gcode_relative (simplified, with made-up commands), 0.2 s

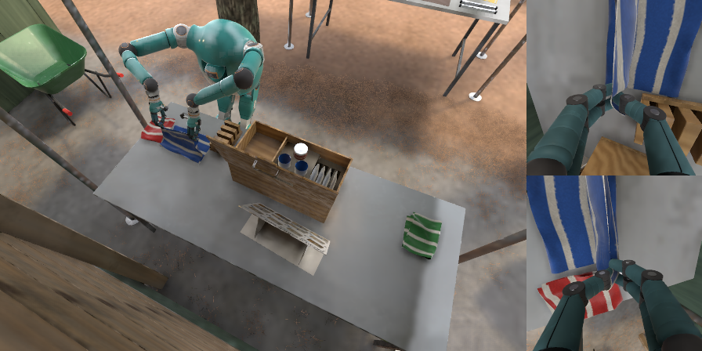R 552 -156 153, 35 12 -93, 94 -3 35, 0, tips 0 -2 144, 12 1 146, -12 3 147. L 551 71 146, 33 -5 -94, -94 1 -33, 0, tips 0 4 146, 12 -2 148, -12 -2 146. Base. Camera 1235 861 1382, -43 -23 -87, -42 91 -3

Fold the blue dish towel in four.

T1 G91 G1 X-19.2 Y0.4 Z-10.9 A0.4 B-1.4 C-0.2 S0.2
T2 G91 G1 X-19.1 Y0.1 Z-11.0 A-0.3 B-1.4 C-0.2 S0.0
